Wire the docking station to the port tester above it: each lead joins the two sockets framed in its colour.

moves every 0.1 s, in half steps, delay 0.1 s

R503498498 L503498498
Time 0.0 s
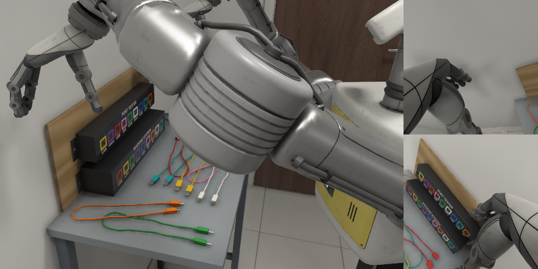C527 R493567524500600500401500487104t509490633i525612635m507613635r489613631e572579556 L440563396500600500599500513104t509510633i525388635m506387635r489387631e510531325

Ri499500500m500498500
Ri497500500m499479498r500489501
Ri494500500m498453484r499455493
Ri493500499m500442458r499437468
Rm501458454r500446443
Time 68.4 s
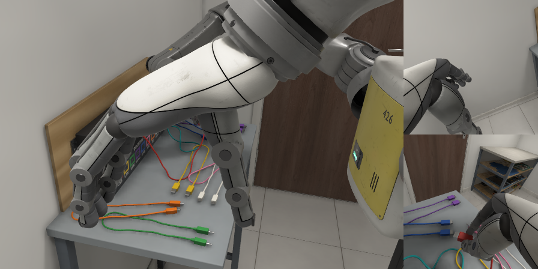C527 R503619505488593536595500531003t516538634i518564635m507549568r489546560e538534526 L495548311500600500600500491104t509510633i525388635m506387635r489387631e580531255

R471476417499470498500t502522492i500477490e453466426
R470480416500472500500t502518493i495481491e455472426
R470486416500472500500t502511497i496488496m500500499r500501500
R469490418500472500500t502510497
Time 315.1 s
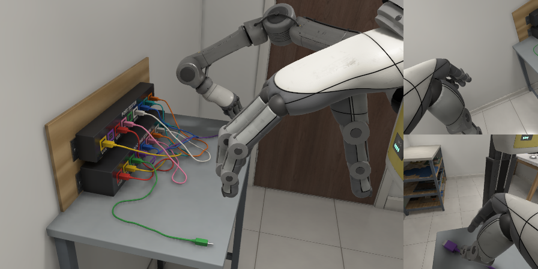C527 R535630544539582542574500433016t515528634i516573636m507547580r489543571e567550543 L524548322500600500600500491104t509510633i525388635m506387635r489387631e609531266

R515528526500518500500
R505524525500510500500
R498518517
R497512511
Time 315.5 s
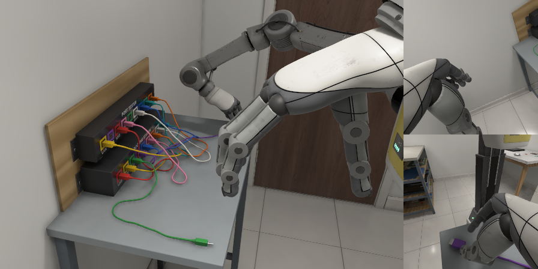C527 R538635549544582537565499424016t515528634i516573636m507547580r489543571e569555546 L524548322500600500600500491104t509510633i525388635m506387635r489387631e609531266

R500506504501500502500
hold
hold
hold
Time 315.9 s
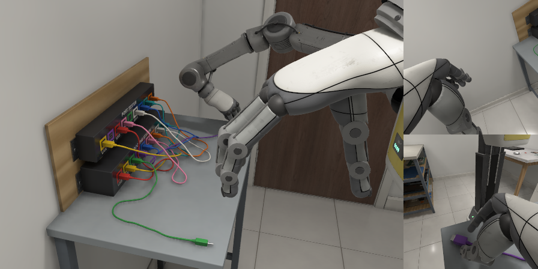C527 R537637550543582537565500424016t515528634i516573636m507547580r489543571e569557545 L524548322500600500600500491104t509510633i525388635m506387635r489387631e609531266

hold
hold
R502498499
R501498497
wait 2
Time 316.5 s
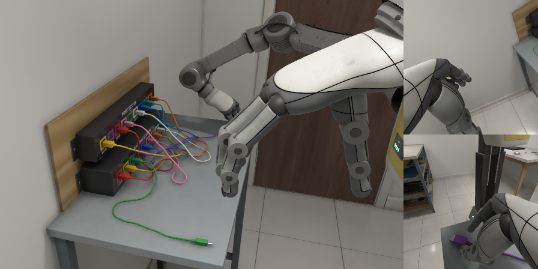C527 R537637550543582537565500424016t515528634i516573636m507547580r489543571e569557545 L524548322500600500600500491104t509510633i525388635m506387635r489387631e609531266

hold
R507502500500502500500
R513508502500504500500
R518514503500506500500
R521518504
